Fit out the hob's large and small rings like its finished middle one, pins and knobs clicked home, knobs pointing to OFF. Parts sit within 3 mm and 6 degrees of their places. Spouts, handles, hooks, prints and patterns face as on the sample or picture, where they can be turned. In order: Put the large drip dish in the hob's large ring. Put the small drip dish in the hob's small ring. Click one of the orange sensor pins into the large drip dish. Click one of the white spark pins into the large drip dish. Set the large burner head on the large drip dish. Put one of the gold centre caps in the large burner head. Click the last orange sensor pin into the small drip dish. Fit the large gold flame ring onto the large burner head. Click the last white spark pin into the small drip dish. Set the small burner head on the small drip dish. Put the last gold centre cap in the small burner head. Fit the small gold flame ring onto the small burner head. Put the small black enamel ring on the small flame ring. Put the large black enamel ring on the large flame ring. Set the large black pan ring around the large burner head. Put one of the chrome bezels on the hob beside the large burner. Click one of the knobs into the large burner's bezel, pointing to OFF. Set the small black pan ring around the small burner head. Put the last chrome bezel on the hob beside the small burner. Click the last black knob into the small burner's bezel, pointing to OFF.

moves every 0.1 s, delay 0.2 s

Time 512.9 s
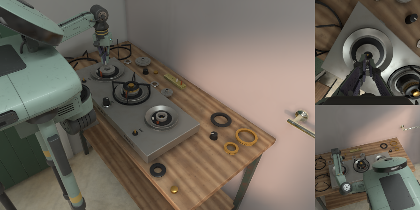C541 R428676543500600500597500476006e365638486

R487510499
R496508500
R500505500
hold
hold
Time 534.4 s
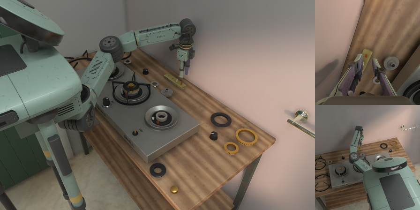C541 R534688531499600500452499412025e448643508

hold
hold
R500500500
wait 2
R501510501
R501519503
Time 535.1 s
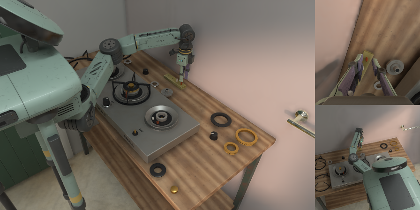C541 R534693531500600500452500412025e447645509

R501519502
R500512501
R500505500501500500500
hold
hold
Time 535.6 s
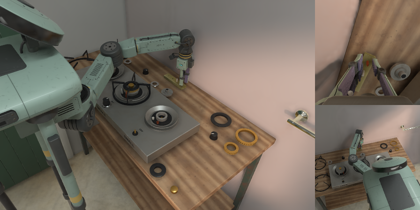C541 R534700532500600500452500412025e447649510

R500500500500500500491
hold
hold
R500501500
R500501500500500500484
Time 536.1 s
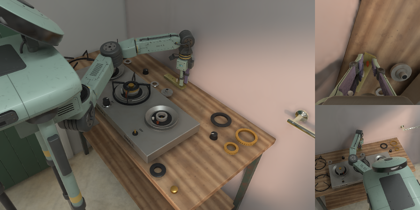C541 R534701532500600500452500412019e447649510

hold
hold
hold
hold
hold
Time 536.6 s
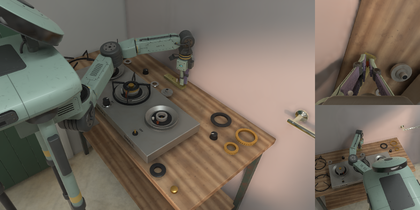C541 R534701532500600500452500412007e447650510

hold
hold
R500499500
R500496500
R500493500
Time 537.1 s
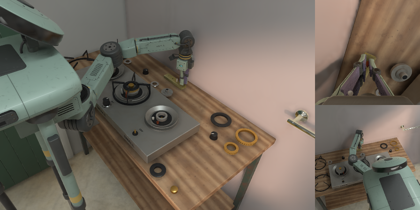C541 R534701532500600500452500412006e447650510

R500495500
hold
hold
R500493500e501493498
R500486499
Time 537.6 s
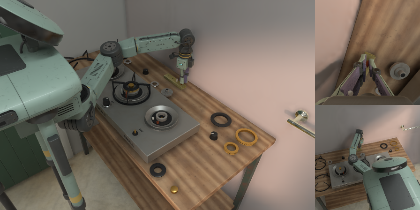C541 R534699532500600500452500412006e447649510

R497485492
R493489482
R488490468
R484489457e479489502
R482488451e479488501
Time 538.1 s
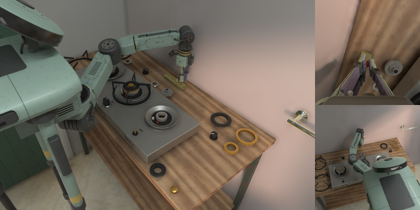C541 R533694529500600501452501412006e445645509

R481488448e482487499
R481489448e485488498
R482489449e488490498
R482488450e491488497
R482489449e493488497
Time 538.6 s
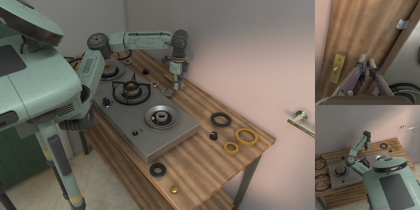C541 R523687502501600502452502412006e434639509

R481489448e496488496
R482489449e498488495
R483488450e501487494
R482488449e508495497
R482489448e514502500
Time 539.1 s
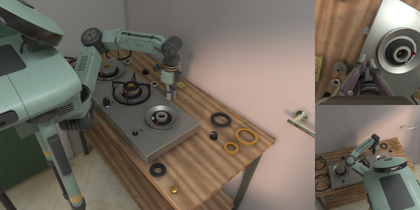C541 R513681474500600501452501412006e430632507

R483491450e515497497
R485497458e512493495
R489504468e514501499
R495507482e513512504
R499508494e509515505
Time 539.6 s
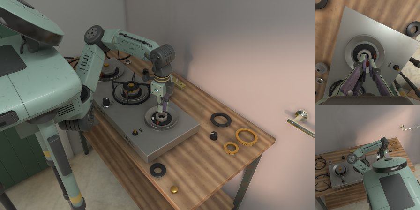C541 R505676449500600501452501412006e436628505

R500506500e504510504
hold
hold
hold
R500500500
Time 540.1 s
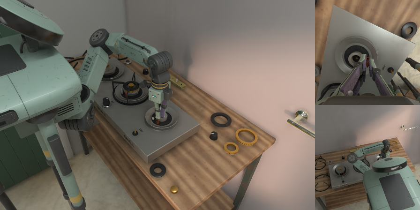C541 R502680443500600500452500412006e440633507

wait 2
R500506500
R500512500
R501514500
R500513500
R500512500
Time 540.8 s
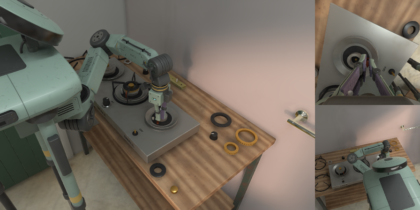C541 R502682443500600500452500412006e440634507

R500511500
R500508500
R500508500
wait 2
R500504500
R500500500
R500499500
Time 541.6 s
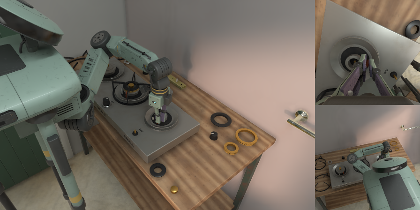C541 R502686443500600501452501412006e441636508

hold
hold
R500499500500500500510
R500499500500500500509
hold
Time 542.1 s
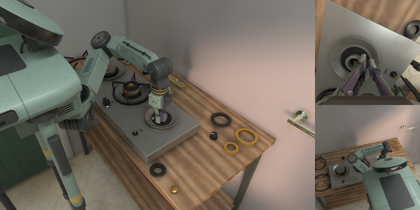C541 R502686443500600500452500412006e441636508

hold
hold
hold
R500494500
R500484500e498492497
R506474500499499500500e501486494
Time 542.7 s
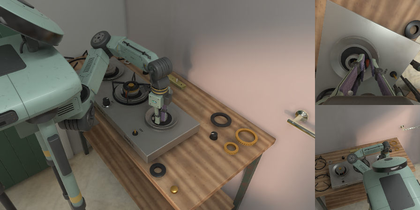C541 R502686443500600500452500412016e441636508

R515467499499497500500
R528473499500495499540
R543488498500492499540
R550501498500490499540e538502488
R552507498500489498540e540512490
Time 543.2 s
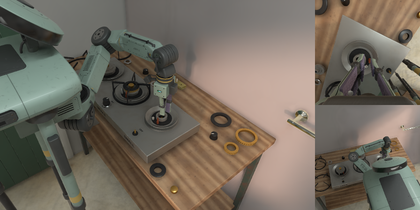C541 R509672443501600500456500410017e444629504

R552510498499490497540e537510488
R553510498499490497540
R553510498500489498540
R553511498500489498540
R553511498500490497540e532504479
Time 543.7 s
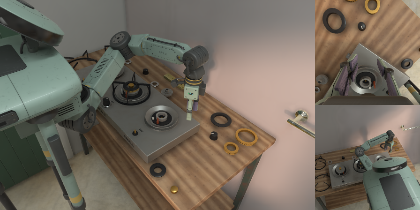C541 R537675442503600498474499403057e465632497

R552510499500490497535e531504477
R552509498501489497500e531506474
R554510498501489497500e533508470
R554511498500490497500e532510468
R553512498500490497500e532512464
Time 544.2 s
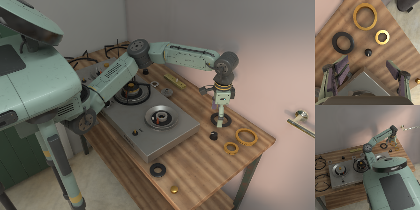C541 R566680441505600499494500400101e484635484

R551517498501490497500e531515461
R546524498501491497500e527517462
R535531499501493497500
R517533500
R505529501
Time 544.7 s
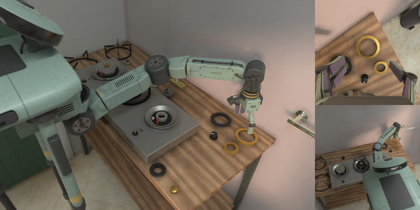C541 R591686440508600500510499401110e502642463

R501519501500499499500
R500509500
hold
R500501500
hold
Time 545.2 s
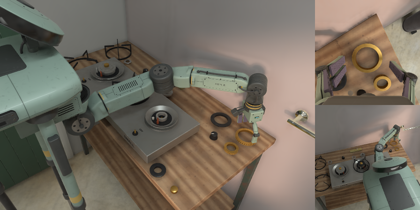C541 R598700440510599501516500401110e505648461

hold
R501510501
R502519501
R502519501
R501512500
hold
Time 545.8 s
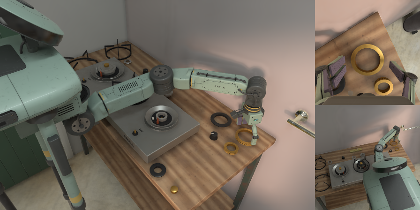C541 R598705440510599501516500401110e505651462

hold
hold
R499501500501500500493
hold
hold
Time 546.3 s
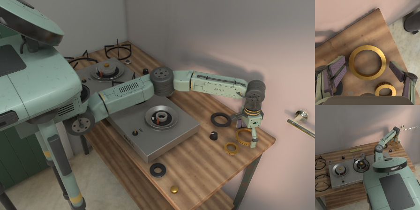C541 R599708440510599501516500401110e505653462

hold
R500500500499500500478
hold
R500500501500500500500
hold
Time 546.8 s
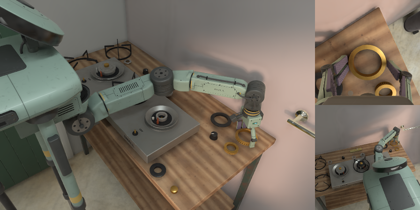C541 R598708440510599501516500401097e505653463

hold
hold
hold
hold
R499495501
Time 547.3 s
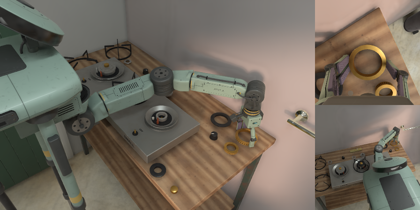C541 R598708440510599501516500401092e505653463

R496486503e497490503
R485480509e488484517
R470480518e476483536
R460482525e467485545
R456484528e463486544
